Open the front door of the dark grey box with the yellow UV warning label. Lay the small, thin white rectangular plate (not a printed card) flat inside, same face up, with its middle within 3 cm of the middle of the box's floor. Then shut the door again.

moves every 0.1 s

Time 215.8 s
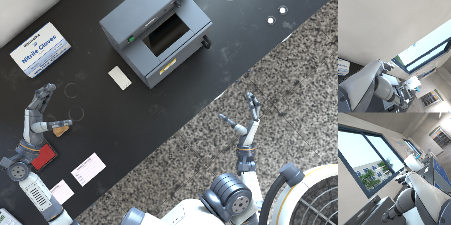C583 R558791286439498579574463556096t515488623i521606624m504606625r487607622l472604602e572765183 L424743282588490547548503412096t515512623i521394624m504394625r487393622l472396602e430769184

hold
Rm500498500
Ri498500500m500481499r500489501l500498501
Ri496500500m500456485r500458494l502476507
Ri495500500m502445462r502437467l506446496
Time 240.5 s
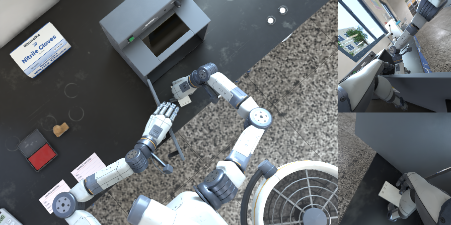C583 R516860305500600500411500455036t515512612i515582613m506544574r490540565l478539559e577792273 L502814274518594529451534420096t515512623i521394624m504394625r487393621l472396602e422782206

R500505500
R500505500
R500500500
hold
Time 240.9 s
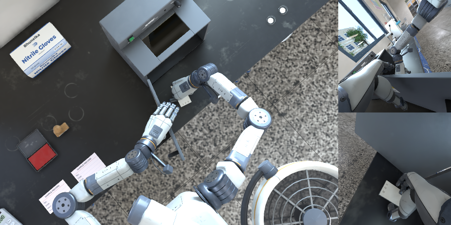C583 R516861305500600500411500455036t515511612i515582612m506544574r490540565l478539559e577792273 L502814274518594529451534420096t515512623i521394624m504394625r487393621l472396602e422782206

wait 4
R500502500
R500503500
hold
hold
R500505500t501505495i501495495
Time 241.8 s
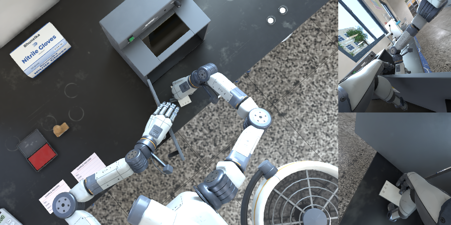C583 R516861305500600500411500455036t515511612i515582612m506544574r490540565l478539559e577792273 L502814274518594529451534420096t515512623i521394624m504394625r487393621l472396602e422782206

R500506500
Rt501505496
R500502500t501504498i501497499
Rt501504499i501495500
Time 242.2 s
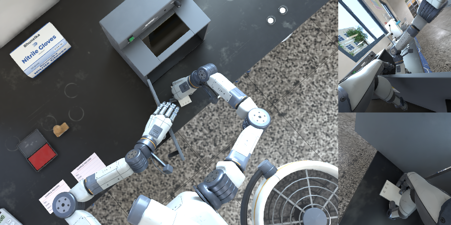C583 R516863305500600500411500455028t516517607i516577607m506544574r490540565l478539559e577793273 L502814274518594529451534420096t515512623i521394624m504394625r487393621l472396602e422782206

Rt500502500i500498500
R500502499t499504499i500495499m500500498r500500498l501501498
Rm500500497r500500497
Rt500506499i501493499m500500497l501500497
Ri501493498m500500497r500500497l500500498
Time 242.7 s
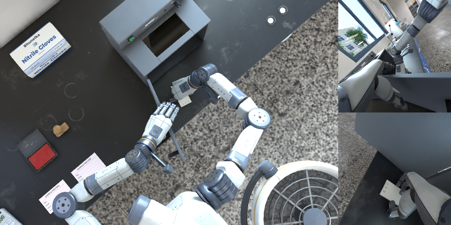C583 R516863305500600500411500455028t517518607i516577607m506544571r490540563l479539557e577793273 L502814274518594529451534420096t515512623i521394624m504394625r487393621l472396602e422782206

Rt500507498i501492498m500500497r500500497l500500498
Re500496503
Rt500508498i502491498m500500497r500501497l500501498e500490505
R500502500e500489505
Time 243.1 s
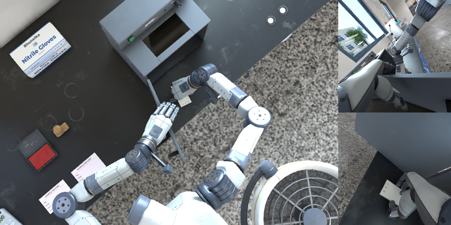C583 R516863305500600500411500455028t517518607i516577607m506544567r490540559l478540554e577791274 L502814274518594529451534420096t515512623i521394624m504394625r487393621l472396602e422782206

Rt499509498i501490497m500500497r500501497l501501498e500489505
Re499489506
Rm500500497r500501498l500501498
Re499491504
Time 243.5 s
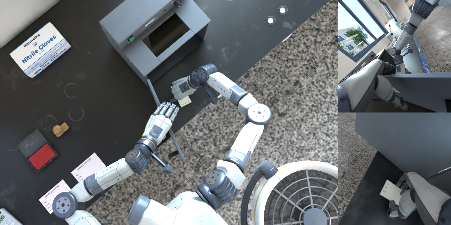C583 R516863305500600500411500455028t516518607i516577607m506544564r490541557l479541552e577787276 L502814274518594529451534420096t515512623i521394624m504394625r487393621l472396602e422782206

R500501500e498491505
R500498500t500509498m500501499r499501499l500500499e500492503 L501492500500499500500
R500494500e502493501 L502481499501497499500
R500487501 L503472498502496499500
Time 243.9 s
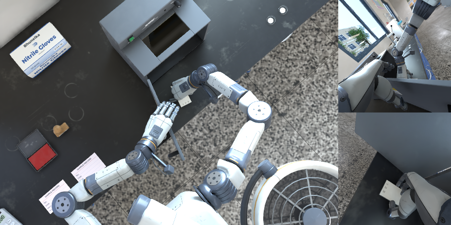C583 R516861305500600500411500455028t516518607i516577607m506545563r490542556l478542551e577783277 L502809274518593531454536419096t515512623i521394624m504394625r487393621l472396602e422780206

R501482502500502501500 L502470496502497499500
R502484505500508503500 L493477493502499499500
R503489510501516504500 L482486490502501499500
R503494513501520505500 L474494488503502499500
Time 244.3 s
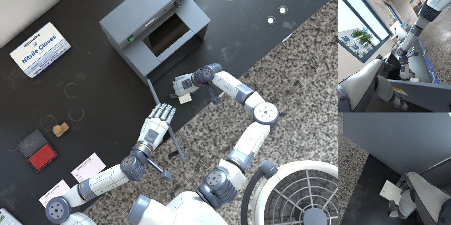C583 R516855308496600501405497470028t516518607i516577607m506545563r489542556l478542551e581779276 L497800271519592534455539420096t515512623i521394624m504394625r487393621l472396602e419776204

R503497514500522506500 L471499487502504499500
R504498514500522507500 L470502486502505499500
R504498514501522506500 L470503487502504499500
R504498514501522506500 L473510487502504499500e485496466
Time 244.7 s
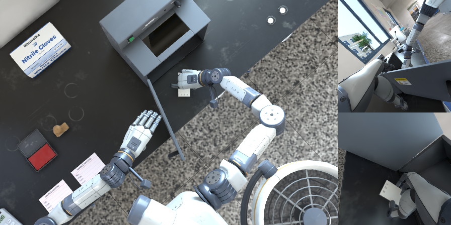C583 R518854314488599504401488503028t516518607i516577607m506545563r489542556l478542551e585775273 L485801265523590536451543424096t515512623i521394624m504394625r487393621l472396602e410776189

R503499514501522506500 L476519489502504499500
R503499514501523506500 L486530494502503498500
R502498515501522506500 L498538500502501498500
R501498516501522506500 L503535502
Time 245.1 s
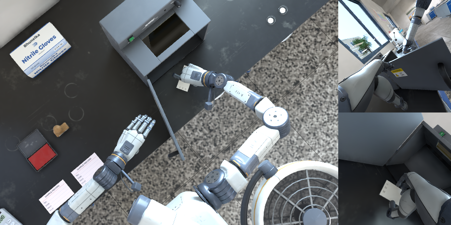C583 R519854321482598510409480536028t516518607i516577607m506545563r489542556l478542551e588773271 L481814263527588538450547427096t515512623i521394624m504394625r487393621l472396602e408781179

R498498518502522506500 L504525501
R495498521502522506500 L502513501
R491498523502522507500
R485498526502518506500
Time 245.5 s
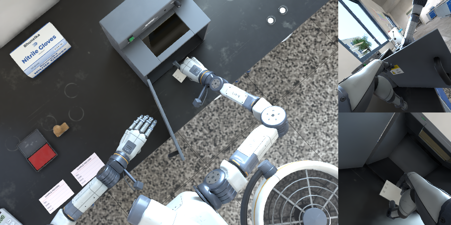C583 R516853330478596519428471562028t516518607i516577607m506545563r489542556l478542551e587774272 L481819263526588539450547427096t515512623i521394624m504394625r487393621l472396602e409786179

R479499527502513504500 L500500500
R476498529502510502500
R475500528502507501500
R475500528501504500500
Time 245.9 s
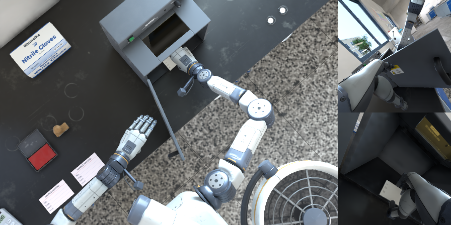C583 R505853343478595524437467571028t516518607i516577607m506545563r489542556l478542551e577778279 L481819263526588539450547427096t515512623i521394624m504394625r487393621l472396602e409786179

R476500527500502500500
R477499526499501499500
R479502523498501498500
R481502520497500498500
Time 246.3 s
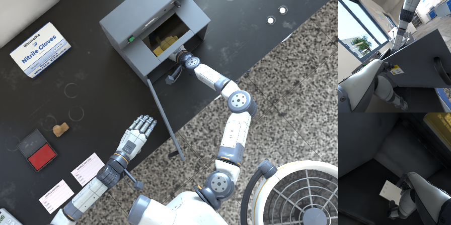C583 R496854354480596522438471572028t516518607i516577607m506545563r489542556l478542551e562778286 L481819263526588539450547427096t515512623i521394624m504394625r487393621l472396602e409786179

R485504515496500496500
R491502511497500496500
R496500506
hold
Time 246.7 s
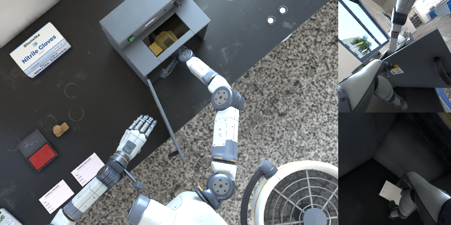C583 R493855358484597518436476573028t516518607i516577607m506545563r489542556l478542551e549774289 L481819263526588538450547427096t515512623i521394624m504394625r487393621l472396602e409786179

hold
hold
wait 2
R501502498499500499500
R501503497
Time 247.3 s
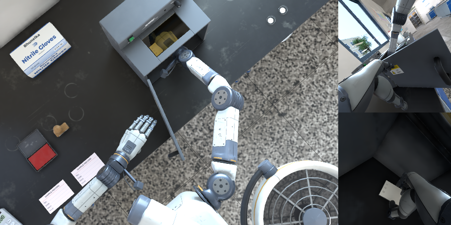C583 R493856357485597518436477573028t516518607i516577607m506545563r489542556l478542551e549774289 L481819263526588539450547427096t515512623i521394624m504394625r487393621l472396602e409786179

R500504498498500499500
R501505499498500498500
R499504500498500498500
R500504500
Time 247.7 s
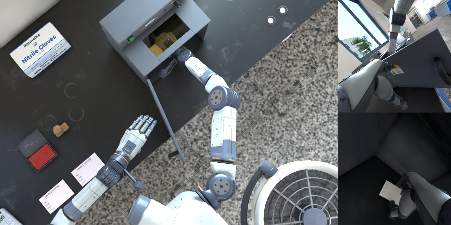C583 R493858356487598515436480574028t516518607i516577607m506545563r489542556l478542551e547773289 L481819263526588539450547427096t515512623i521394624m504394625r487393621l472396602e409786179

R500504500
R501505500
R500505500
R500505500
